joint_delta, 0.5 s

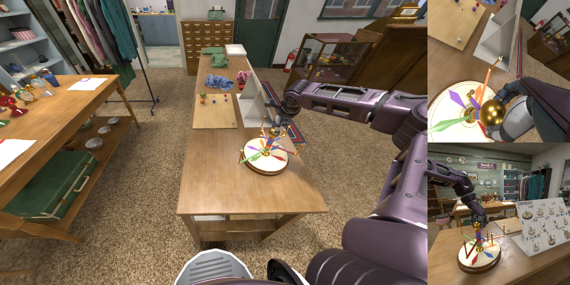R joints 113 60 -123 90 81 -66 64, 526 -351 179, -22 14 -96, 82 -51 -26, 37, tips 9 15 104, 21 65 106, 5 64 105, -8 36 47, -18 35 43. Torso joints 688. Base. Head -10 47. Camera 129 -17 589, 67 -12 -73, -17 -98 0

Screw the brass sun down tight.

R496481500503477446666485t514525493i497484496m499489497r500500500l500500500
